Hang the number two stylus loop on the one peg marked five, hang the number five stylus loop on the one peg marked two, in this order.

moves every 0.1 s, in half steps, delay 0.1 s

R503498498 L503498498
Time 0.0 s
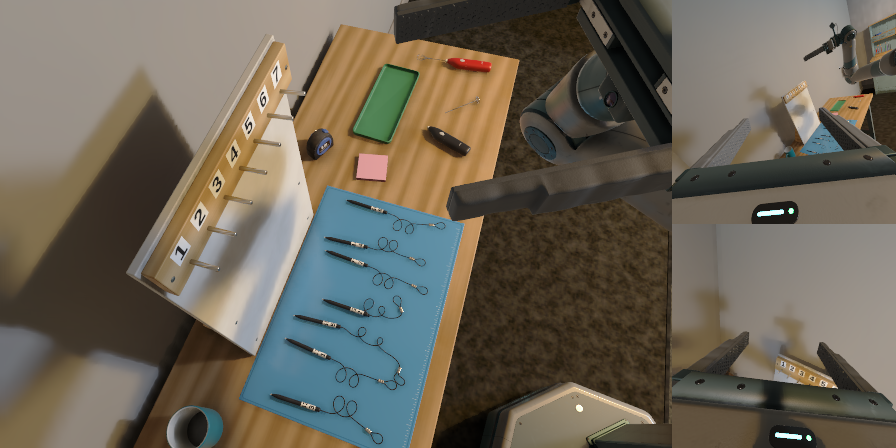C564 R511549295401507485484497599128e577618347 L533565130458507590588527539128e616626062

R503504501499500498500
R503512505497498495492
R500530512493498488500
R498552520486496480491 L504498500
R495574528481496472500
R492592535477496465491
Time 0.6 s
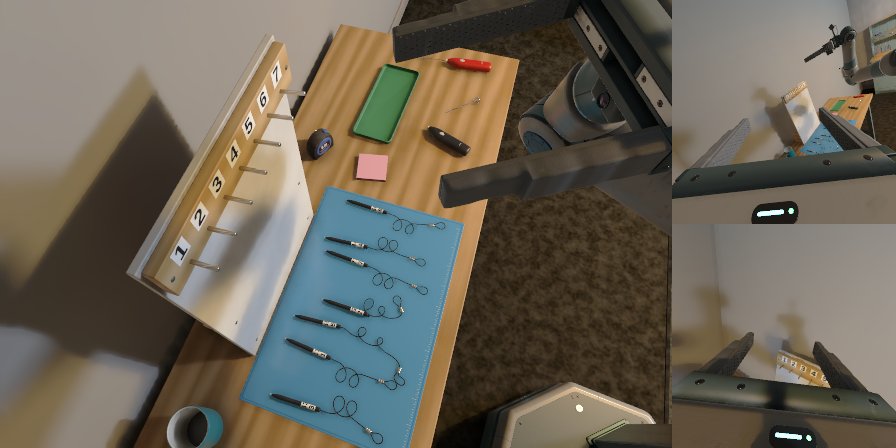C564 R511553297402512483483501599111e577621346 L533565129458507590588527539128e616625062

R494604538474496459500
R496610537473498458491e529546495
R499612535475500457500e552536509
R502614531474502455491e564526519
R508612526476502454500e563520521
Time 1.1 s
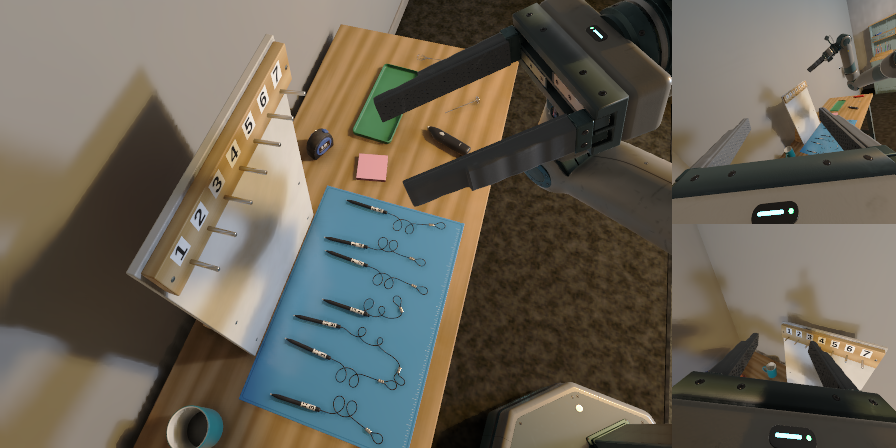C564 R509574304409534477484522596093e580631343 L533565130458507590588527539128e616625062

R514614517476504454491e567514524
R520614507477506456500e565512520
R527614498478508455491e569508523
R534614492478510455500e564506519
R540614489478510455491e565500520
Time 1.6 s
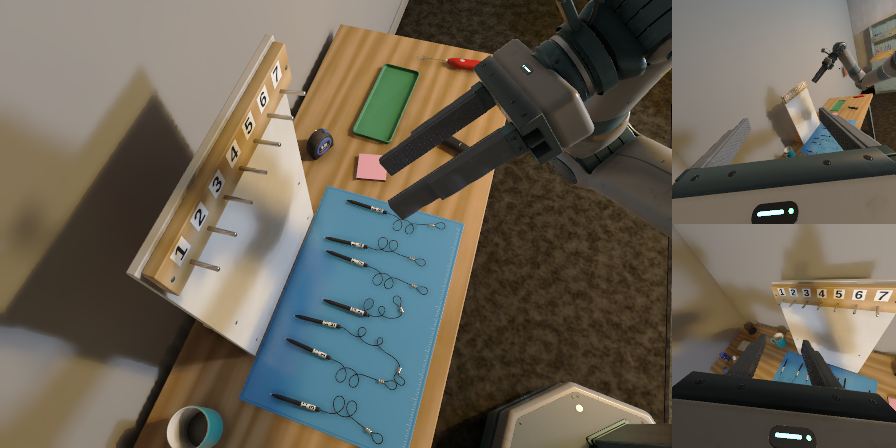C564 R510597308422556472496541591066e593636347 L533565130458507590588527539128e616625062

R541616488480512454500e560502516
R539616487480514454490e557502515
R536618491483514454500e550502510
R531620494483516454491
R525620499486518455500
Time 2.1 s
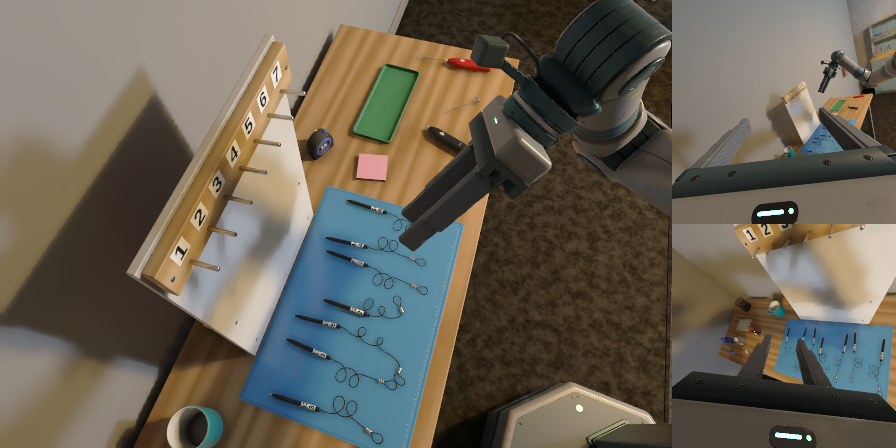C564 R517620306440574469518551584047e606637350 L533565130458507590588527539128e616625062

R521620504486520455490e533492509
R517622509487520454500e532480516
R516624512488520456493e525478516
R514626513490522455500e512486509
R511628512491524457500e503492505
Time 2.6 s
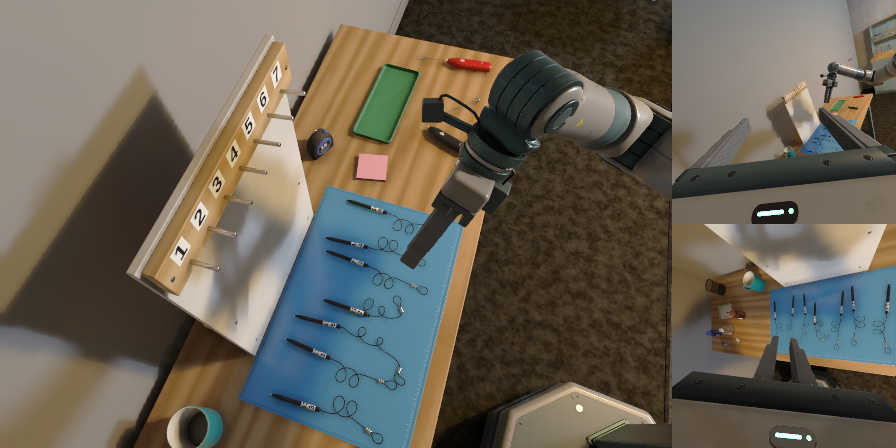C564 R521645307461586467545548575022e612636352 L533565130458507590588527539128e616625062

R510630510494526457500
R510632510497526458500
R512632509498528460500
R510632510498528460500
R510634506499530462500
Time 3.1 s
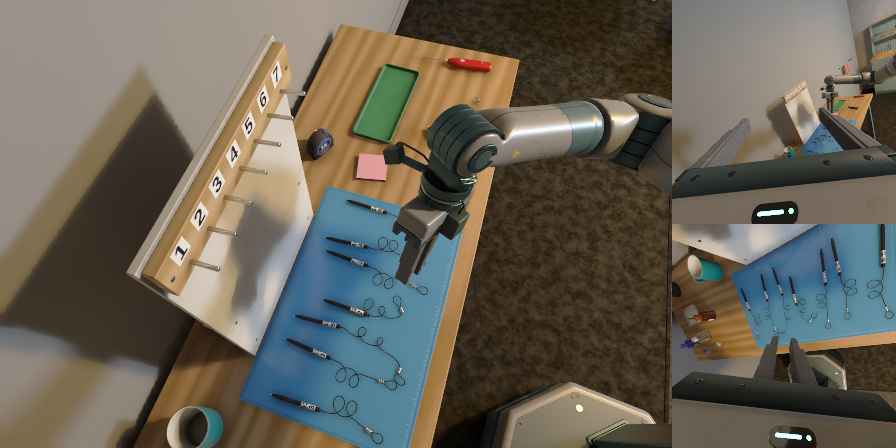C564 R522672309483593468569534563022e612635353 L533565130458507590588527539128e616625062

R510634506501530462500
R508634502503530466500
R507634500504530467500
R508628498505530472500
R507618496504528475500e468542468
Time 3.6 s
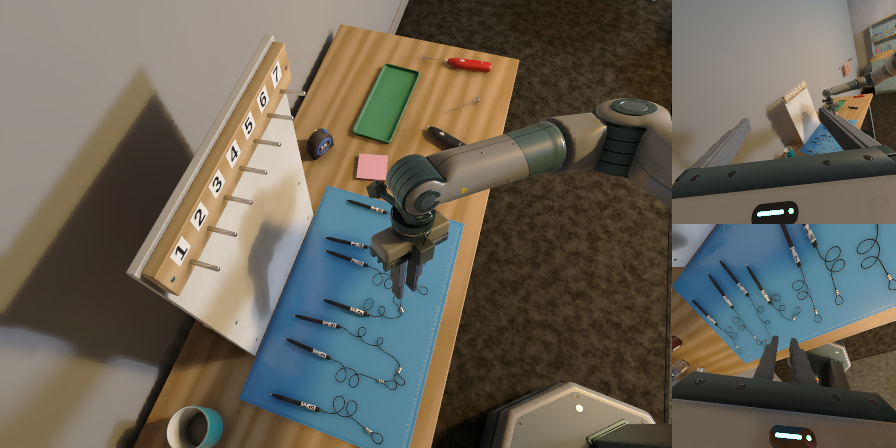C564 R524699310502595470587513547022e605636351 L533565130458507590588527539128e616625062

R508596493503524482500
R505570493502518487500
R503540494
R502520496
hold
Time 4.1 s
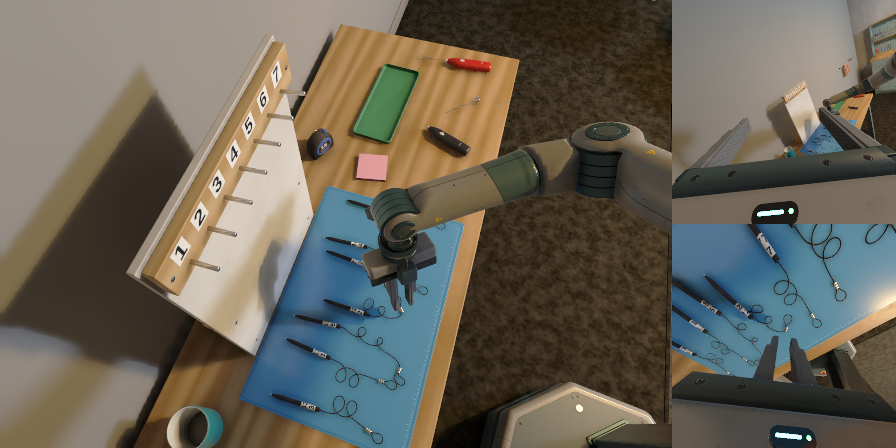C564 R524718309510595470594500533022e601643345 L533565130458507590588527539128e616625062

hold
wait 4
R504494500
hold
R504494500
hold
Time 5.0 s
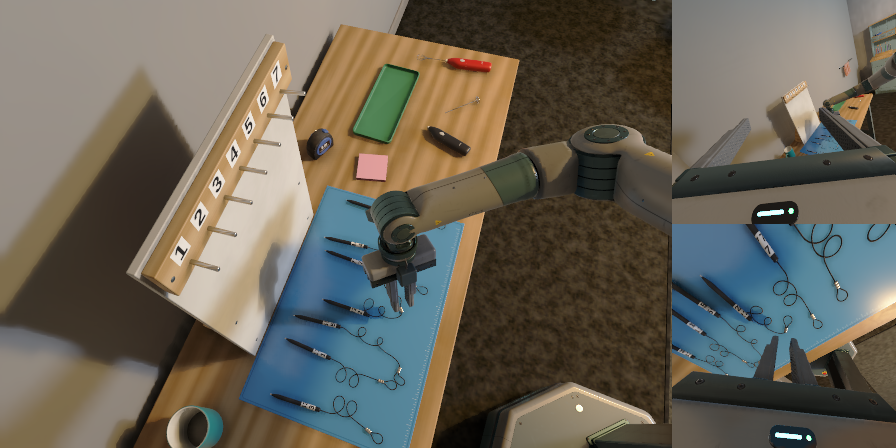C564 R525719309510595471594500533022e601643345 L533565130458507590588527539128e616625062

hold
R503504498
R504510495
R507524492
R507532489
R507538489502500499500
